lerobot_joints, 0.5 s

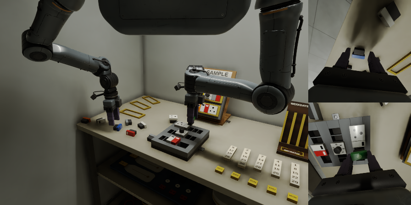R joints -1 14 -50 106 59 -100 106, 312 -98 100, -1 0 -100, 91 -41 -1, 44. L joints 27 51 -61 94 -64 -33 17, 355 291 49, -1 -5 -100, 99 -13 0, 55. Torso joints 595. Base. Camera -560 -12 500, 93 10 -35, 10 -99 -1
{"right_j1.pos": -0.6, "right_j2.pos": 14.0, "right_j3.pos": -49.8, "right_j4.pos": 106.0, "right_j5.pos": 59.3, "right_j6.pos": -100.2, "right_j7.pos": 106.3, "right_grip.pos": 46, "left_j1.pos": 27.4, "left_j2.pos": 50.9, "left_j3.pos": -61.3, "left_j4.pos": 94.0, "left_j5.pos": -64.1, "left_j6.pos": -33.2, "left_j7.pos": 16.9, "left_grip.pos": 58, "t1.pos": 595.2, "forward.pos": 0.0, "left.pos": 0.0, "turn_left.pos": 0.0}

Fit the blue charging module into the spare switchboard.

{"right_j1.pos": -3.4, "right_j2.pos": 11.2, "right_j3.pos": -46.6, "right_j4.pos": 103.5, "right_j5.pos": 61.3, "right_j6.pos": -95.8, "right_j7.pos": 105.8, "right_grip.pos": 36, "left_j1.pos": 27.4, "left_j2.pos": 50.9, "left_j3.pos": -61.3, "left_j4.pos": 94.0, "left_j5.pos": -64.1, "left_j6.pos": -33.2, "left_j7.pos": 16.9, "left_grip.pos": 58, "t1.pos": 595.2, "forward.pos": -0.1, "left.pos": -0.1, "turn_left.pos": 0.0}
